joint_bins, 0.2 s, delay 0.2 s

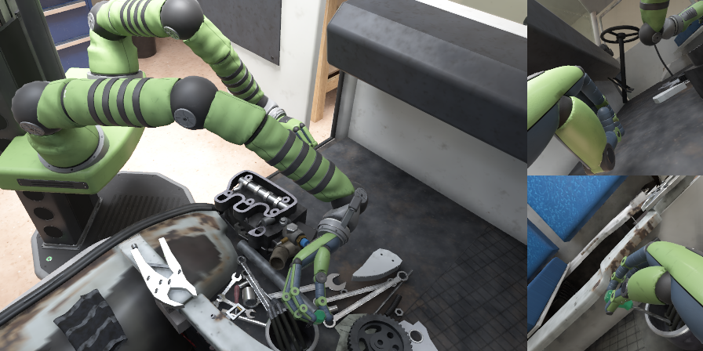R joints 6 67 -17 55 103 -95 29, 705 -628 182, 22 -94 -25, -97 -23 0, 14, tips 14 41 145, 23 70 144, 5 70 143. L joints -47 81 -47 107 -14 -84 29, 696 -82 65, 57 -51 -64, -45 46 -77, 0, tips 22 -47 91, 15 -41 144, 6 -33 81. Torso joints 326. Camera 612 -1008 868, -4 73 -69, 100 6 1

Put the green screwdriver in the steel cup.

130 132 131 127 130 129 129 1 128 128 128 128 128 128 128 128 128 128 128 128 128 128 128 128 0 128 128 128 128 128 128 128 128 128 128
